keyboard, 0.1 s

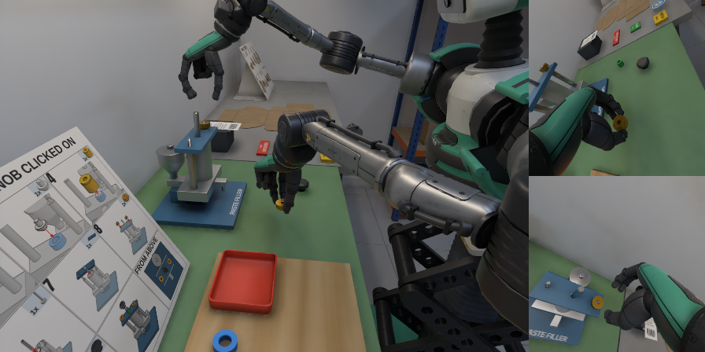R -135 165 729, 0 100 1, -97 0 25, 42, tips 15 18 124, 24 75 126, 6 75 125, -10 40 66, -21 39 59. L 45 347 560, 1 100 1, 32 0 -95, 24, tips 15 -27 124, 24 -65 125, 6 -66 126, -11 -42 56, -22 -41 52. Base. Camera 422, 1 46 89, 100 -2 0

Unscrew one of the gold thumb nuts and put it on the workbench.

R> x1 L> d2 f14 s1 x15
